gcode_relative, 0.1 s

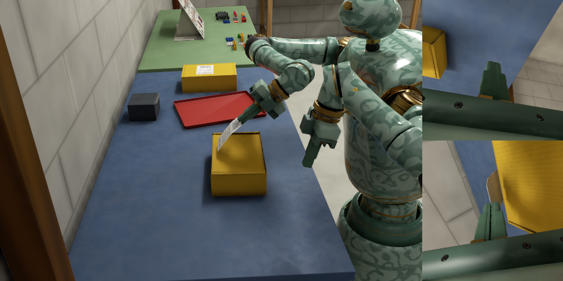R 506 13 188, 77 -4 -64, -64 3 -77, 0. L 375 307 213, 26 0 -97, 0 100 0, 0. Base. Camera 600 1155 768, 0 -87 -50, -100 2 -5

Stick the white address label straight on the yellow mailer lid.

T1 G91 G1 X-4.2 Y0.7 Z-13.5 A0.0 B0.0 C0.0 S0.0
